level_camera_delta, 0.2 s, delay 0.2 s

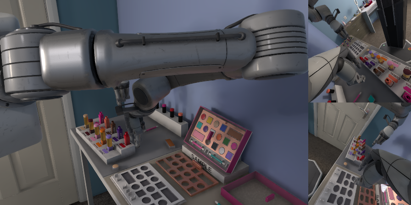R -74 452 757, 0 100 0, -40 0 92, 14, tips 15 30 134, 16 72 136, 7 47 80, -11 43 71. L -157 451 1051, 0 100 0, -27 0 96, 15, tips 15 -29 134, 16 -72 136, 7 -47 80, -11 -43 71. Camera 614, -1 39 92, 100 3 0

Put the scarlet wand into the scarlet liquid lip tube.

R500500500500500500499t500500500i500499500m500500500r500500500 L500500500500500500529t496523502i503475502m498488534r500500500
